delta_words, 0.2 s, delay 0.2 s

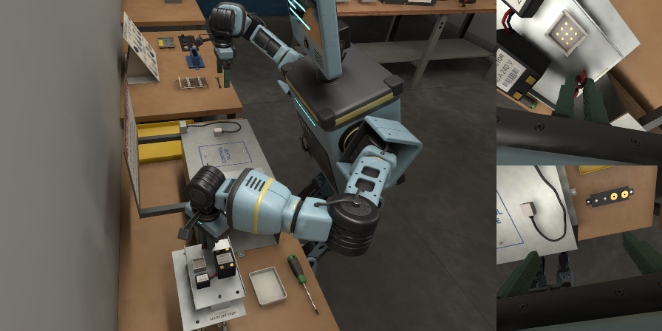R -60 573 1151, 2 100 0, -27 1 96, 110. L -61 719 505, 0 100 0, -75 0 67, 13. Base. Camera 1715, 4 66 75, 100 -6 0

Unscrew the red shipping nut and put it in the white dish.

R right 0 L right 1 near 2 ccw 55 close 13 B500500500
